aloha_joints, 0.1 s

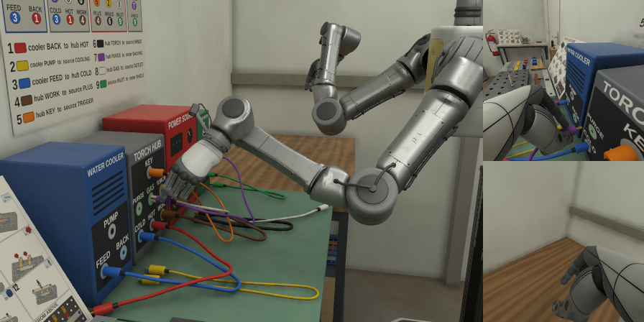R joints 57 -5 49 131 -42 -116 6, 504 -441 293, 37 21 -91, 43 -90 -3, 18, tips 15 27 134, 16 75 136, 7 47 80, -11 43 71. L joints 28 36 -9 93 -3 -93 111, 712 512 160, 57 -2 -82, 1 -100 3, 0, tips 17 -39 134, 18 -62 135, 7 -49 67, -11 -47 60. Torso joints 740. Base. Camera 330 1410 507, 23 -94 -27, -97 -23 0
[0.492, 0.620, -0.164, 1.631, -0.054, -1.626, 1.943, 0.00, 0.017, -0.039, 0.134, 0.018, -0.062, 0.135, 0.007, -0.049, 0.067, -0.011, -0.047, 0.060, 0.992, -0.088, 0.857, 2.285, -0.726, -2.021, 0.104, 0.17, 0.015, 0.027, 0.134, 0.016, 0.075, 0.136, 0.007, 0.047, 0.080, -0.011, 0.043, 0.071, 0.740, 0.000, 0.000, 0.000]

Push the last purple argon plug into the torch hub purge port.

[0.498, 0.607, -0.198, 1.545, -0.071, -1.547, 1.982, 0.00, 0.022, -0.077, 0.114, 0.024, -0.027, 0.115, 0.007, -0.049, 0.067, -0.011, -0.047, 0.060, 0.993, -0.088, 0.856, 2.285, -0.728, -2.022, 0.104, 0.17, 0.015, 0.027, 0.134, 0.016, 0.076, 0.136, 0.007, 0.047, 0.080, -0.011, 0.043, 0.071, 0.740, 0.000, 0.000, 0.000]
